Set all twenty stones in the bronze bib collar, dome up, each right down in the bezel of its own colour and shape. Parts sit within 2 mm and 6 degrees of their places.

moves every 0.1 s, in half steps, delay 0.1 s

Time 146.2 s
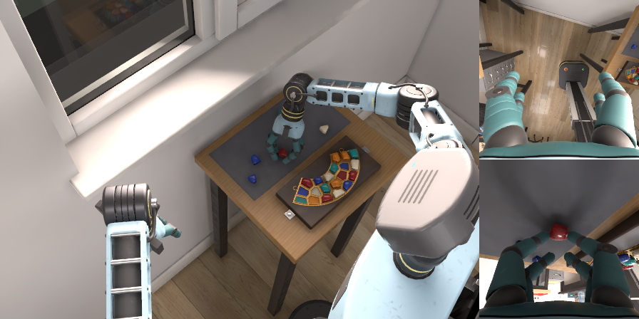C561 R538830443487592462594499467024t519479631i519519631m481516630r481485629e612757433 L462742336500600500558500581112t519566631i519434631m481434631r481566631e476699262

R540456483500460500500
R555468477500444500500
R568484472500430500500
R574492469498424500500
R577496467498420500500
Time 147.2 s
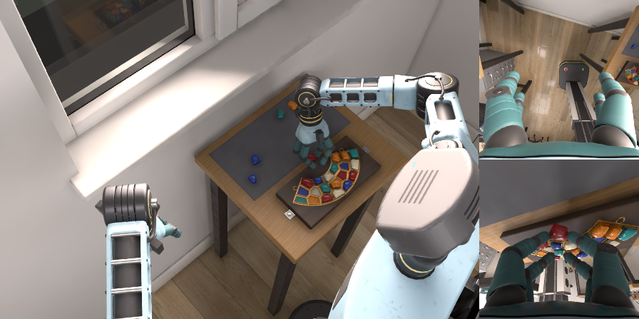C561 R562823433520592466586500550024t519479631i519519631m481515630r481486629e623749435 L462742336500600500558500581112t519566631i519434631m481434631r481566631e476699262

R576498473498420498500
R574500473498420498500
R572498475498422498500
R569498476498426500500
R559500481500438500500
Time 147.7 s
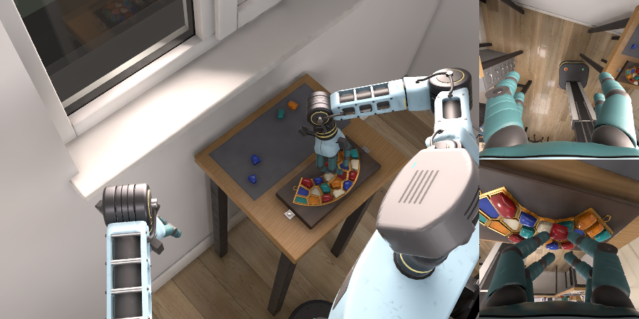C561 R576823429535591479552499585024t519479631i519519631m481515630r481486629e628745434 L462742336500600500558500581112t519566631i519434631m481434631r481566631e476699262

R546504484500452500500
R528506489500470498500
R513510494
R506512497
R502512498500498500500
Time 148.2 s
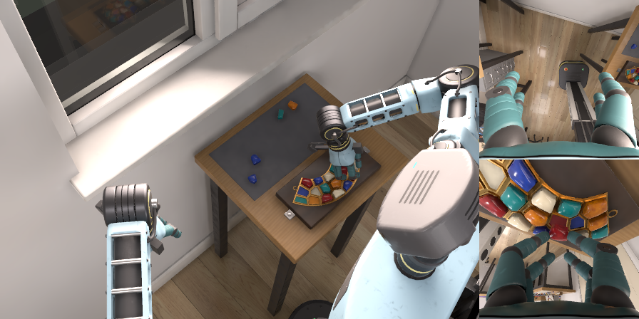C561 R584824426540591491523499597024t519479631i519519631m481515630r481486629e632742434 L462742336500600500558500581112t519566631i519434631m481434631r481566631e476699262

hold
R500504498
hold
hold
hold
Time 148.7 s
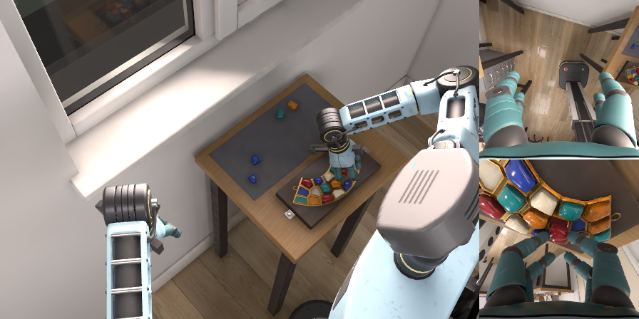C561 R584826426540591491522500598024t519479631i519519631m481515630r481486629e632743434 L462742336500600500558500581112t519566631i519434631m481434631r481566631e476699262

R500504498500498500500
R500508498i500497499
R500510496t500501500i500499500
Rt500499500i500501500m500501500r500499500
R502504498t500497500i500502500m500503500r500497500
hold
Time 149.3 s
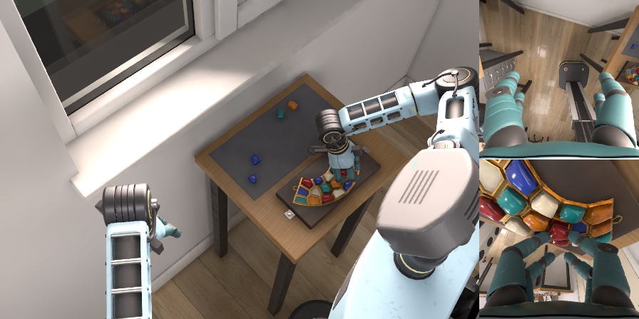C561 R584827426540591492521500598026t518479631i519521631m481516630r481485629e631744434 L462742336500600500558500581112t519566631i519434631m481434631r481566631e476699262

R502498498
R502492496
R499486488
R497484479m500502500r500498500
R492488471t500501500i500501500m500503501r500496501
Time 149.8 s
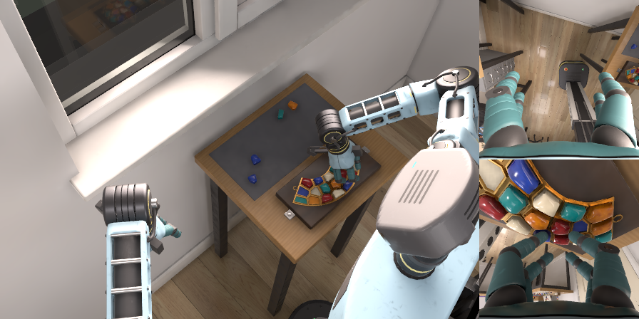C561 R584826425540591492521500598029t519476631i519522631m481519630r481483629e632744434 L462742336500600500558500581112t519566631i519434631m481434631r481566631e476699262

R490494467m500503501r500496501
R493502473m500503501r500496501
R496508481
Rr500498501
hold
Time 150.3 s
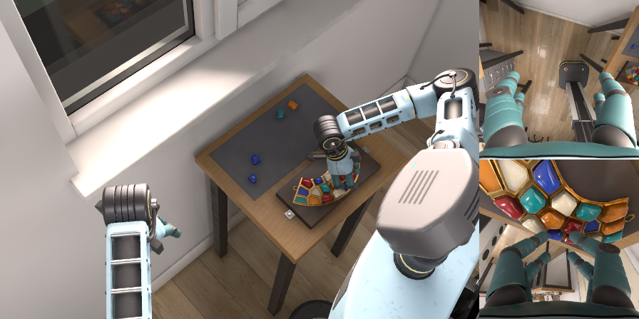C561 R582826421540591492521499598029t519477631i519523631m481522631r481478631e630745434 L462742336500600500558500581112t519566631i519434631m481434631r481566631e476699262

R500504496
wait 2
R500500498
R500498498498498500500
R494492499498494500500
R484486500498488500500t500498500i500500501m500502500r500499500
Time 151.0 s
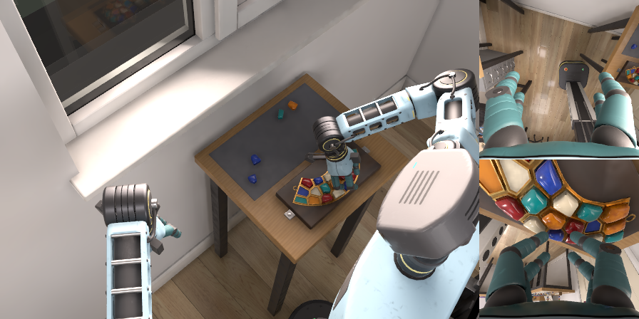C561 R582826420540591492521499598029t519477631i519523631m481522631r481477631e630746434 L462742336500600500558500581112t519566631i519434631m481434631r481566631e476699262

R453484504500470500500e459520507
R418486510500446500500i500501500
R373492516500418500500r500499500
R334494520500394500500
R308496522500378500500
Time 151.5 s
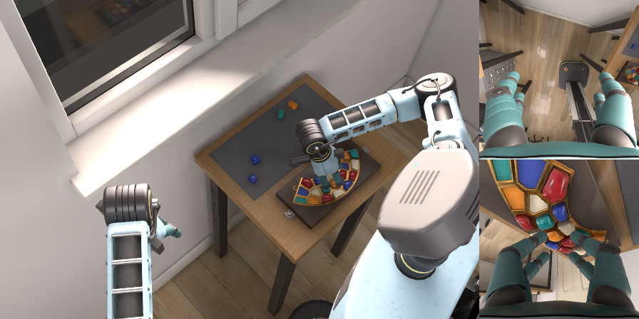C561 R565824423540591507482500598032t519475631i519524631m481524631r481476631e615753434 L462742336500600500558500581112t519566631i519434631m481434631r481566631e476699262

R294496521500370502500
R298496519502372502500
R312496517502382502500
R349500513502404502500
R390506510502430502500
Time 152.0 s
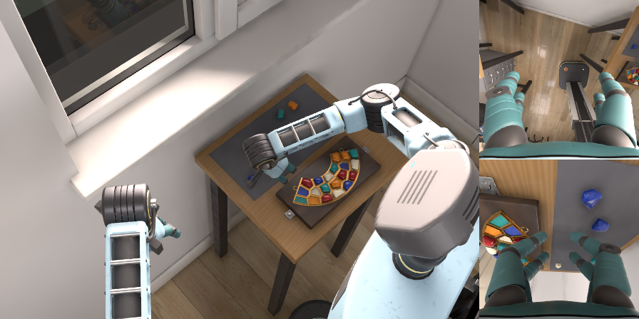C561 R527823428524591533417501555032t519475631i519524631m481524631r481476631e586756430 L461742336500600500558500581112t519566631i519434631m481434631r481566631e476699262

R435516506502458502500
R467526504502478502500
R490530503
R498528500500496502500
R502520500
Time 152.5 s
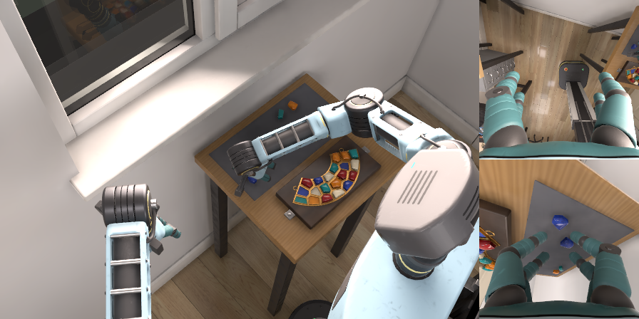C561 R518827429517591538408501539032t519475631i519524631m481524631r481476631e581756428 L462742336500600500558500581112t519566631i519434631m481434631r481566631e476699262

R502512500
R502506500
hold
hold
R502500498
hold
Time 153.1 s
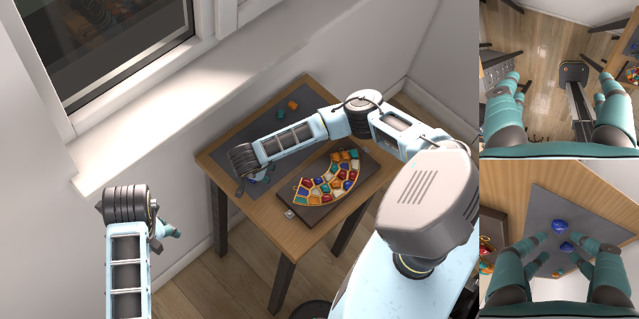C561 R518830429516591538408500538032t519475631i519524631m481524631r481476631e581757427 L461742336500600500558500581112t519566631i519434631m481434631r481566631e476699262

hold
R502510498500500502500
R504520500
R504526500
R504522500i500499500r500501500
R502514500t500503499i500495499m500496499r500505499
Rt500505500i500495500m500496500r500505500
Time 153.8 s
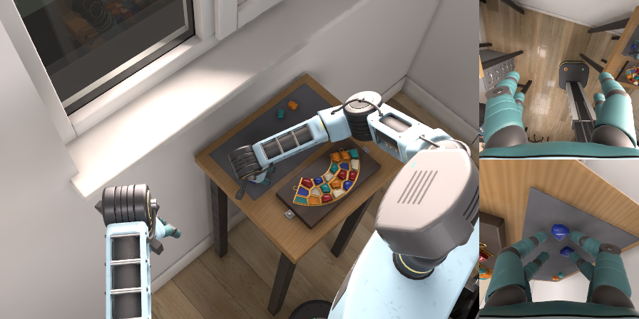C561 R518833429516591538408500539032t519475631i519524631m481524631r481476631e580759426 L461742336500600500558500581112t519566631i519434631m481434631r481566631e476699262

Ri500495500m500496500r500505500
R502502498t500504500i500496500m500497500r500504500
Rt500504500i500496500m500496500r500503500
Rt500502500i500496499m500498500r500503499
Ri500495499m500498500r500503499
R502502500t500503499i500494498m500497499r500504499
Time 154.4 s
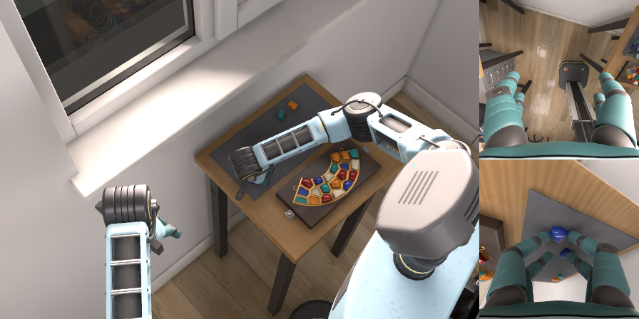C561 R518834429515591538408500539024t518480631i519520631m481518631r481483631e580759426 L462742336500600500558500581112t519566631i519434631m481434631r481566631e476699262

R502498500
R502492500
R504476500
R506460501500502500500
R516448500500510500500
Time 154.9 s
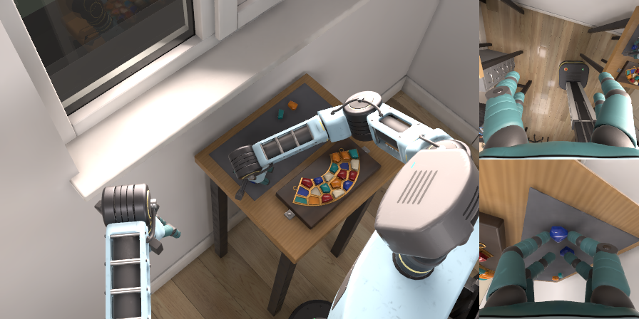C561 R518831429515591537408500539023t518480631i519520631m481516630r481486630e581758427 L461742336500600500558500581112t519566631i519434631m481434631r481566631e476699262

R530446502500522500500
R550456504500540500500
R566470506500554500500
R580484508500566500500e545508512
R588494507500572498500
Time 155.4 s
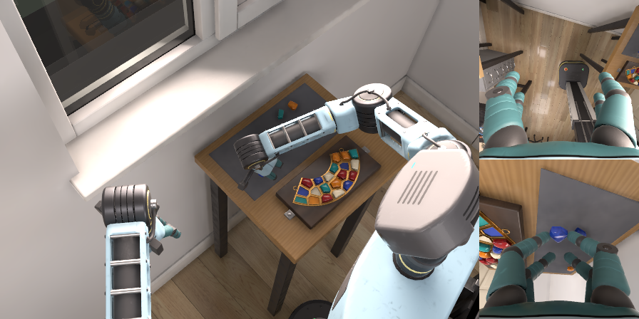C561 R528823430524592532421499561023t518480631i519520631m481515630r481486630e587756431 L461742336500600500558500581112t519566631i519434631m481434631r481566631e476699262

R592498505500576498500
R592500505500576498500
R592500505500576498500
R590498505500576498500
R588498505500576498500
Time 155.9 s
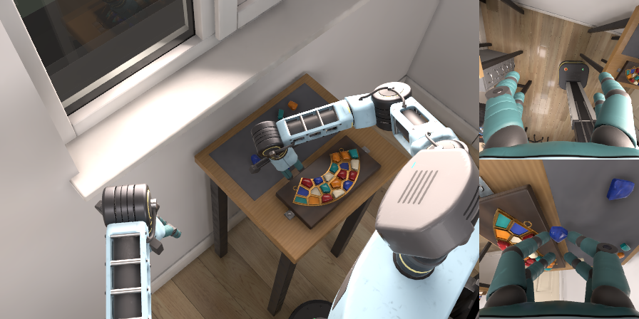C561 R546823431537592516461500592023t518480631i519520631m481515630r481486630e599757433 L462742336500600500558500581112t519566631i519434631m481434631r481566631e476699262

R588498505500576500500
R588500505500576500500
R588500503500576500500
R586500503498576498500
R584498504498576498500
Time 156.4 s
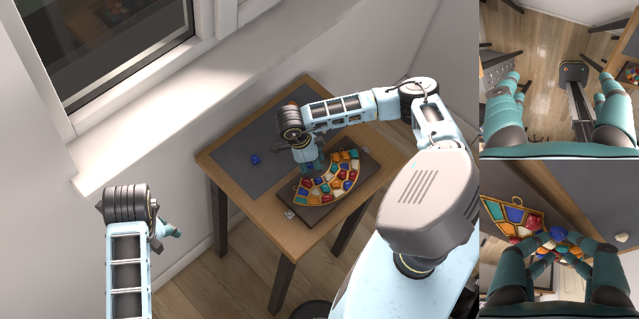C561 R561823431540592498507499600023t518480631i519520631m481515630r481486630e612754434 L462742336500600500558500581112t519566631i519434631m481434631r481566631e476699262

R584498504498576498500
R582498504500576500500
R582498504500574500500
R576498505500570500500
R564500504500560500500
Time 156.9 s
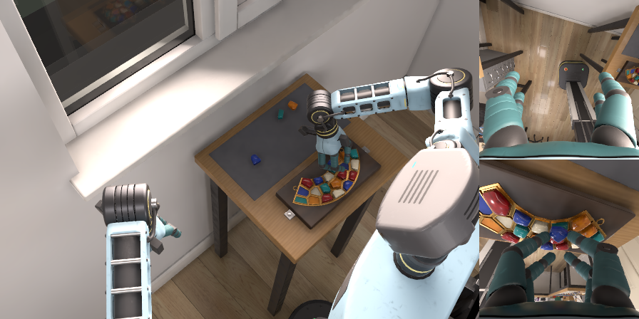C561 R577823432534592478555500583023t518480631i519520631m481515630r481486630e628746434 L462742336500600500558500581112t519566631i519434631m481434631r481566631e476699262

R548502502500546500500
R530506502500530500500
R518510500
R508512499
R504512499
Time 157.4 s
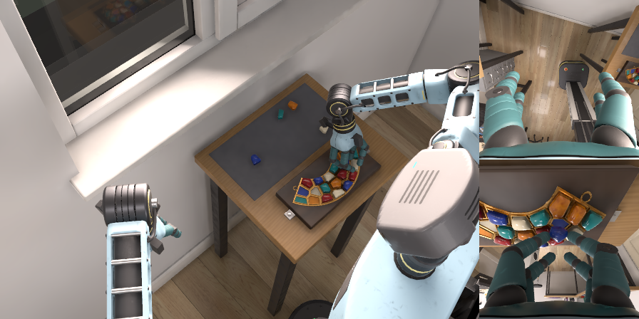C561 R585825432527591470575500566023t518480631i519520631m481515630r481486630e636738433 L462742336500600500558500581112t519566631i519434631m481434631r481566631e476699262

hold
R500504498
hold
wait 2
R502502498
R502504498i500496499
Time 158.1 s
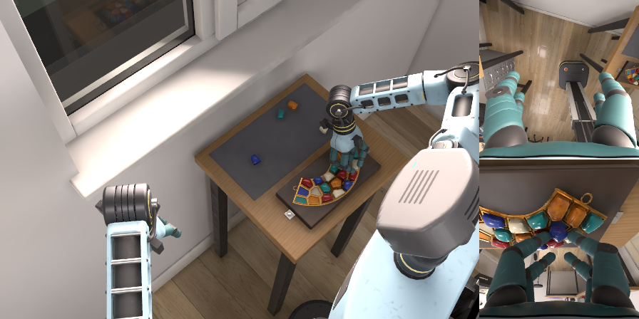C561 R585826432527591470575500566023t518480631i519520631m481515630r481486630e636739433 L462742336500600500558500581112t519566631i519434631m481434631r481566631e476699262

R502506498t500501500i500499500
R502506498t500499500i500501500m500501500r500499500
Rt500497500i500503500m500503500r500497500
hold
R500498496
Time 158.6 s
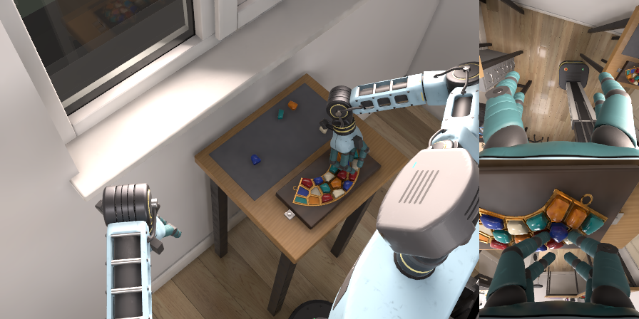C561 R585827432527591470575500566024t518480631i519520631m481516630r481486630e635739433 L462742336500600500558500581112t519566631i519434631m481434631r481566631e476699262

R499492496
R493486489t500497501
R486484484m500501500r500498500
R481486477t500501500m500502501r500496501
R477492475t500501500m500503501r500495501
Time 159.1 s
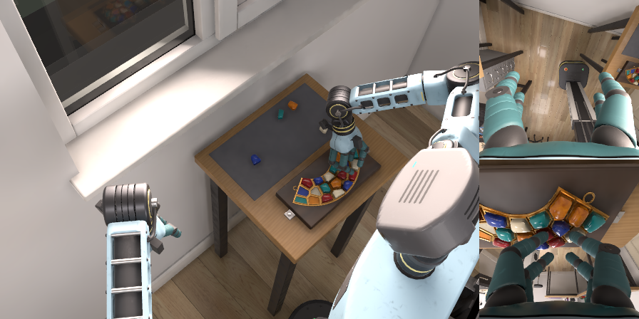C561 R584825431527591470575500566029t518477631i519522631m481518630r481483630e635739433 L462742336500600500558500581112t519566631i519434631m481434631r481566631e476699262

R480502479m500503501
R486508486
R495508493r500498500
hold
R500502496
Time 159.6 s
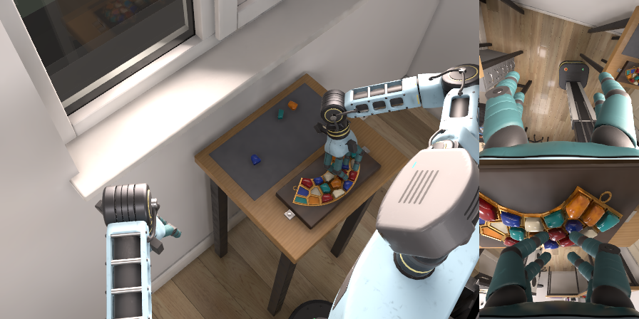C561 R580826428527591470575500566028t518478631i519523631m481521631r481478631e634741433 L462742336500600500558500581112t519566631i519434631m481434631r481566631e476699262

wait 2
R502500498i500499501
R500496498
R496490500498496500500
R486486502498490500500t500497500i500502500m500504500r500497500
R458484511500468500500
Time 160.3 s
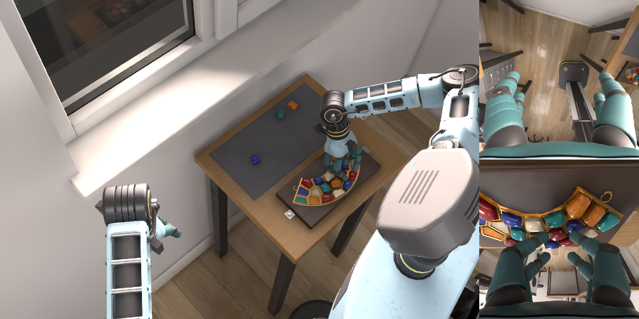C561 R580825428527591470574500567028t518478631i519522632m481521631r481478631e633742434 L462742336500600500558500581112t519566631i519434631m481434631r481566631e476699262

R425488519500446500500
R381492530500416500500
R348496540500392500500i500501500
R321496546502374500500
R309496549502364500500
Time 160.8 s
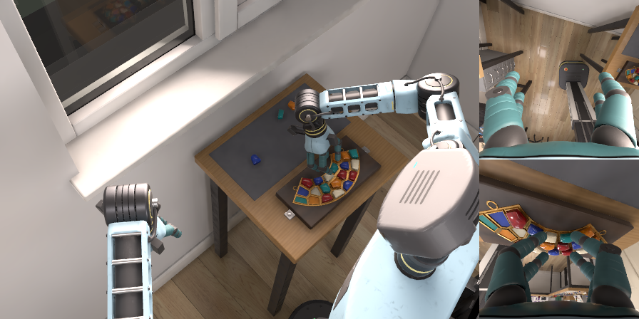C561 R562824434538591484536501593033t518475631i519525631m481525631r481475631e611755434 L462742336500600500558500581112t519566631i519434631m481434631r481566631e476699262

R311494547502366500500
R325494543504376500500
R361498535504400502500
R398504526504428502500
R439516517504456502500
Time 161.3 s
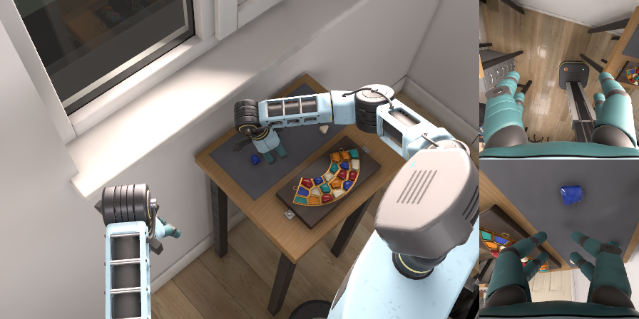C561 R530824443539591514462502593034t518475631i519525631m481525631r481475631e584756429 L461742336500600500558500581112t519566631i519434631m481434631r481566631e476699262

R469526508502476502500
R489530505
R498528502
R502520500
R502512498
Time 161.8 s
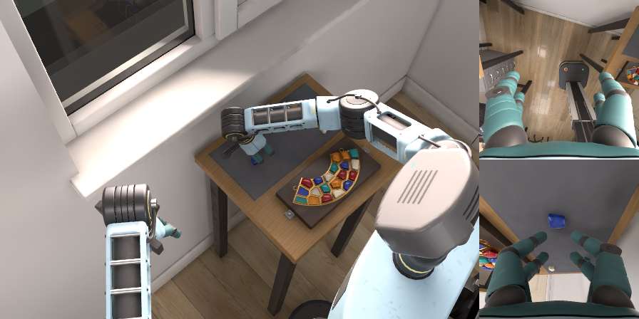C561 R522828445535591522445501584034t518475631i519525631m481525631r481475631e576756426 L462742336500600500558500581112t519566631i519434631m481434631r481566631e476699262

hold
hold
hold
R502510500
R504520500
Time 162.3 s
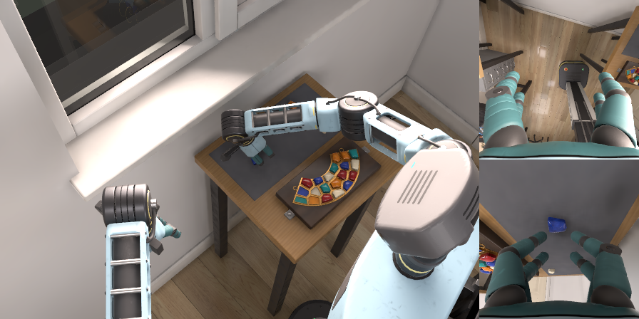C561 R522830445534591522445500583034t518475631i519525631m481525631r481475631e576756425 L462742336500600500558500581112t519566631i519434631m481434631r481566631e476699262

R504526499
R502522498502500502500t500501500i500499500
R502514498t500504499i500495499m500496499r500504499
Rt500505500i500495500m500496500r500504500
Rt500505500i500495500r500504500
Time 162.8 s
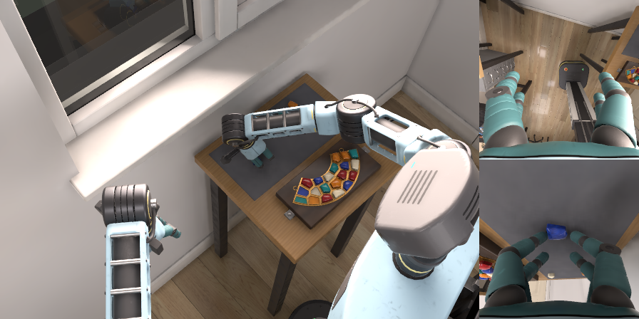C561 R522834445534591523445500583028t518478631i519522631m481523630r481477630e576758424 L461742336500600500558500581112t519566631i519434631m481434631r481566631e476699262

Rt500504500i500495500m500497500r500504500
R502502500t500501500i500499500m500496501r500504501
hold
Rt500503499i500495498m500498499r500502499
Rt500504499m500498499r500502499
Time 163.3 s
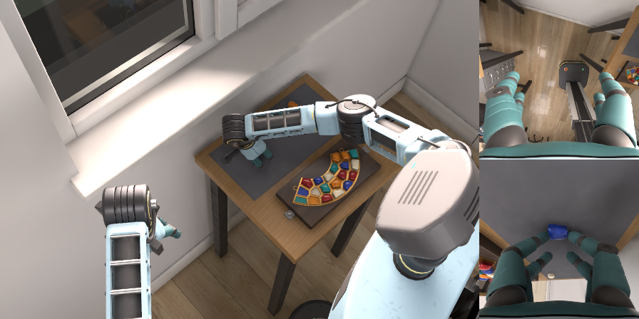C561 R522834445534591523445499583025t518479631i519521631m481519631r481482631e576758424 L462742336500600500558500581112t519566631i519434631m481434631r481566631e476699262

R502498500t500505499i500494499m500498499r500502499
R502492500
R502476500
R504460499500504500500
R511448493500514500500
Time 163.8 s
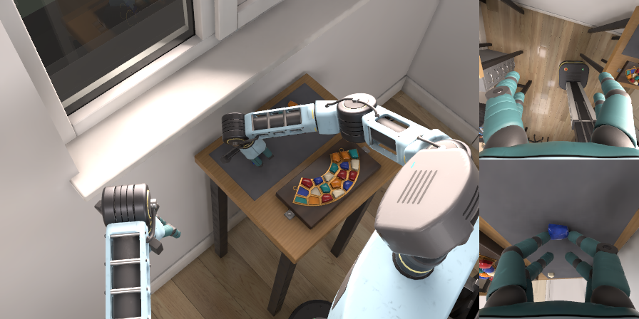C561 R522831445534591523445499584024t518480631i519520631m481517630r481483630e576757425 L461742336500600500558500581112t519566631i519434631m481434631r481566631e476699262

R516446486500528500500
R527456475500548500500
R535470464498568500500
R544484457498582498500
R544492453498590498500
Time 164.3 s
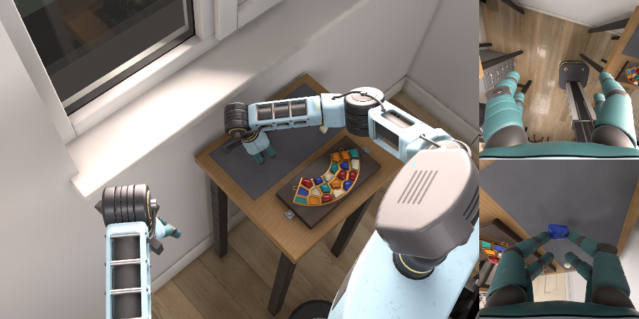C561 R526824441538592513469499595024t518480631i519520631m481517630r481483630e579755428 L461742336500600500558500581112t519566631i519434631m481434631r481566631e476699262

R546496451500594498500
R544498451500594498500e544526501
R544498451500596498500
R542498453498596500500
R542498453498596500500
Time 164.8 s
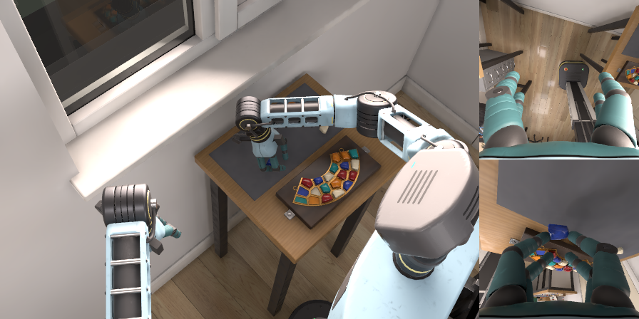C561 R534823431538592488532500595024t518480631i519520631m481517630r481483630e587759429 L462742336500600500558500581112t519566631i519434631m481434631r481566631e476699262

R542498455498596500500
R540500455498596500500
R540500455498596498500
R538498454498596498500
R538498456498594498500
